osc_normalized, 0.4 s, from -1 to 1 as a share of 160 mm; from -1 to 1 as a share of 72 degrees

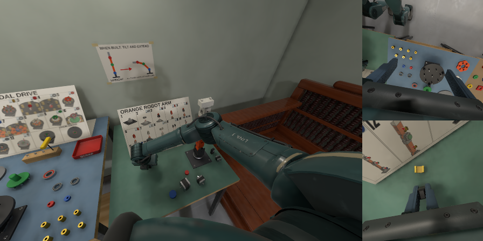R 519 -11 24, 32 -11 -94, -35 -94 -1, 14. L 274 393 379, 0 0 -100, 0 100 0, 110. Base. Head -22 38. Camera 109 -32 621, 73 -29 -62, -37 -93 0

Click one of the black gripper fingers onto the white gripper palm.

[-0.001, 0.000, 0.057, 0.000, 0.000, 0.000, 1.00, 0.000, 0.000, 0.000, 0.000, 0.000, 0.000, -1.00, 0.000, 0.000, 0.000, 0.000, 0.000]
